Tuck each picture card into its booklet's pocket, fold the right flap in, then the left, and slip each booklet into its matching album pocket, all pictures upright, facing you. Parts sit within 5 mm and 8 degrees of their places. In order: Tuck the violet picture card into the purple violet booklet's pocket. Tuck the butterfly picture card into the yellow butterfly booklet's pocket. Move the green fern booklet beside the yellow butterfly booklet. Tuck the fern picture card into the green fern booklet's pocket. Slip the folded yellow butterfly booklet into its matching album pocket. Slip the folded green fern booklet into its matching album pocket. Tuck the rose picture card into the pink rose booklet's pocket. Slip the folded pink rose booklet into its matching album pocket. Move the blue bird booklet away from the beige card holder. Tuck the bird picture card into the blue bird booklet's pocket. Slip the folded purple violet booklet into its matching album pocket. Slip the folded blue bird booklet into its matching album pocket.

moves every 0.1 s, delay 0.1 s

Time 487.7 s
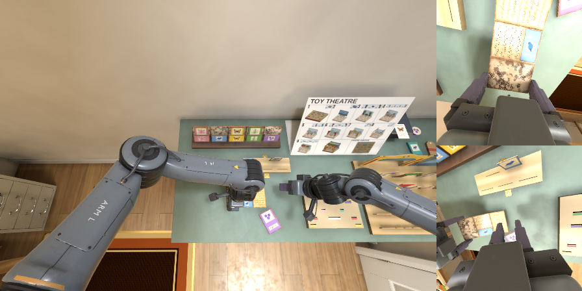C568 R559688281469594518595531500026e633588228 L504702273485599500500500400088e451600282 E500569

L500501499500500500500
hold
hold
hold
L501507500
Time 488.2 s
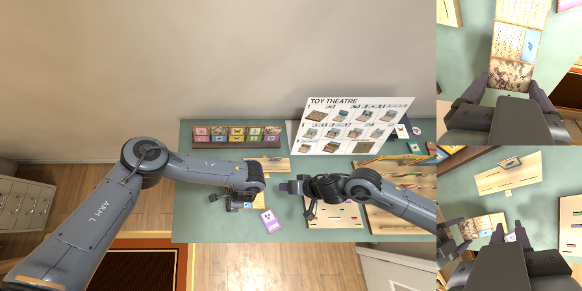C568 R559688281469594518595531500026e633588228 L504702273484599500500500400088e451600282 E500569

L501514500
L500517500
L499516501
L498515501
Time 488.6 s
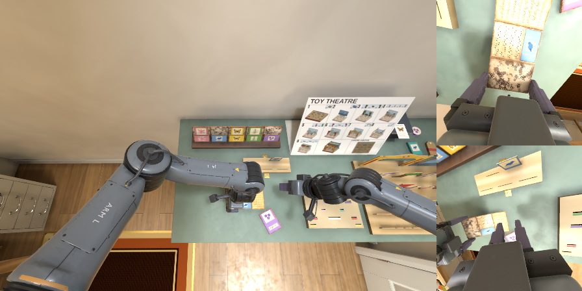C568 R559688281469594518595531500026e633588228 L504708273484599500500500400088e452604280 E500569

L497513500
L498510500
L498509500
L499509500
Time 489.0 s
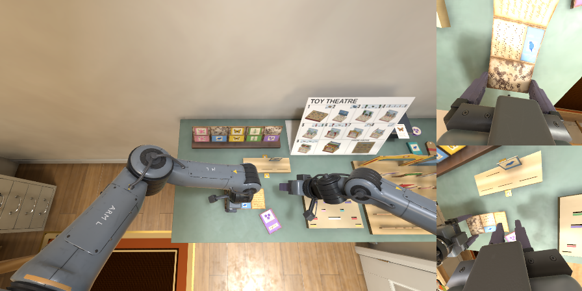C568 R559688281469594518595531500026e633588228 L503713273485599500500500400088e452606279 E500569

L499508500
L499505500
hold
hold
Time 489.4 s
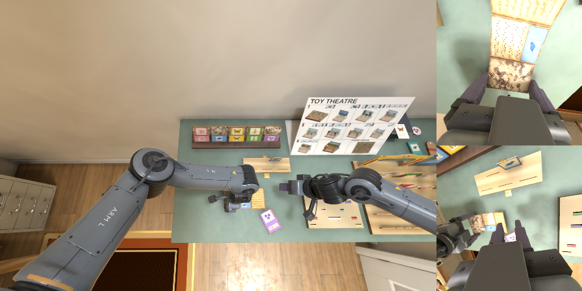C568 R559688281469594518595531500026e633588228 L503716273485599500500500400088e453607278 E500569

L500500500500500500510
hold
hold
hold
R500500501501500499534 L500499500
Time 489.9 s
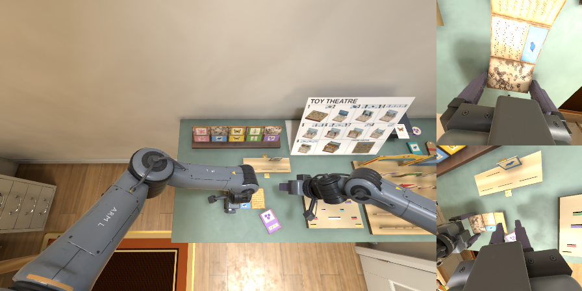C568 R559688281469594518595531500026e633588228 L503716273485599500500500400094e453607278 E500569

R500502508507501497500 L500491500e501492505
R500504514513502496500 L499483500e497489508
R500504517516503495500 L494480500500496499500
R500504518517503495500 L487482500500489497500
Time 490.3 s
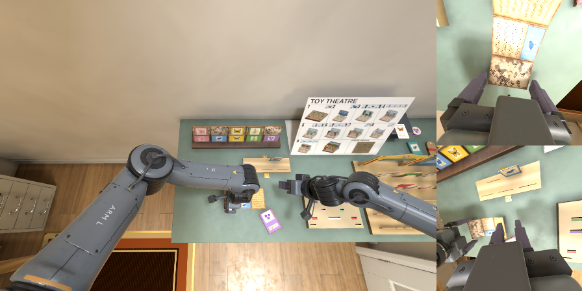C568 R559689284473592527596528501026e633589227 L503712273485599500500500400094e452605279 E500569

R499504518517503495500e498508497 L476484501500480494500
R500504518517503494500e496511499 L468486500500473492500
R499504518517502494500 L464487500500471491500
R500505517517502495500 L464487499500470490500
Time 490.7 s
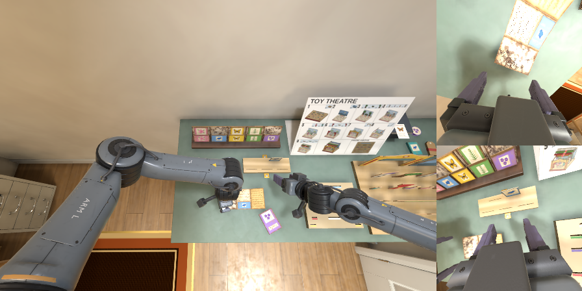C568 R559691292483584551598519503060e632592226 L493705273493600498527499404094e433603283 E500569

R501504518518503495500 L464487499500470490500
R501504517518503494500 L464487500500470490500e433493483
R501505517517503494500 L465487500500470490500
R500504518517503495500 L465487500500470490500
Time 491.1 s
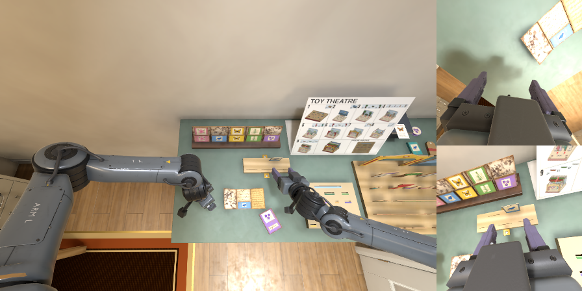C568 R559693301493568573600508502060e625606226 L476698273512599499571491430094e396600276 E500569

R500504517517503495500 L464487500500470491500
R500504516515502495500 L464487500500470491500
R500502510510501496500 L465487500500471490500
L466488500501472491500
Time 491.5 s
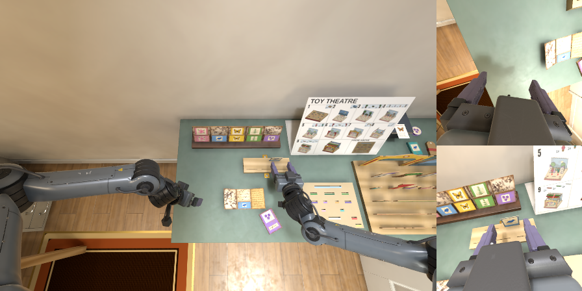C568 R560695307499552585600501500060e619615227 L462693273523597506591481463094e376597264 E500569

L472490500501476492500e466482463
R500500501 L479492500500483494500e477486472
L489495501500491497500e489493485
hold
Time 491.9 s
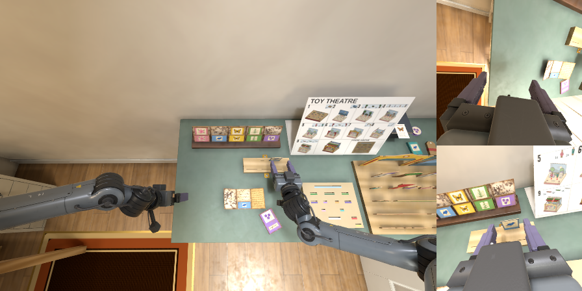C568 R560695308500549587600500500060e617617227 L449688273530594517595470498094e360590246 E500569

hold
hold
hold
hold
R500504508
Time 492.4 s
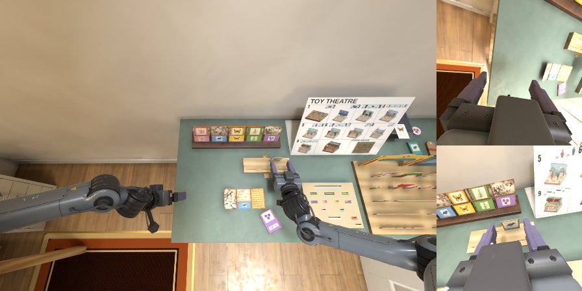C568 R560695308500549587600500500060e617617227 L449688273530594517595469499094e360590246 E500569

R500509517
R500509519501501500500e493504510
R500508514
R500507512500500500500
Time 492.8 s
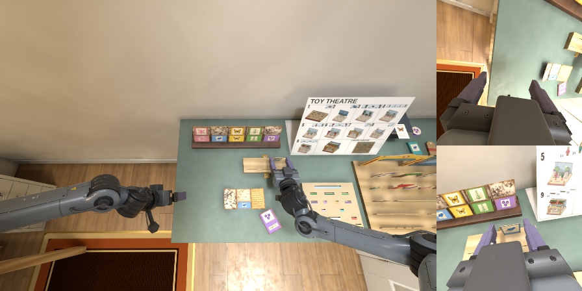C568 R560698314501548587600500499060e615618229 L449688273530594517595469499094e360590246 E500569

R500506510
R500503506
R500501502
hold
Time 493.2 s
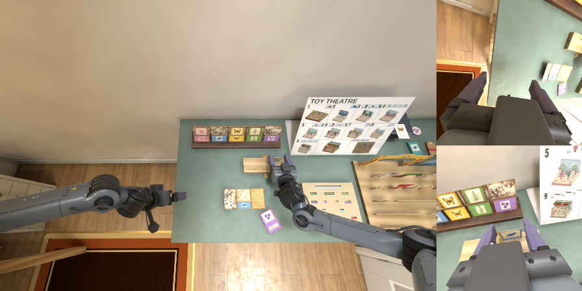C568 R560700318501548588600500499060e613620231 L449688273530594517595469499094e360590246 E500569

R500500500500500500488
hold
hold
hold
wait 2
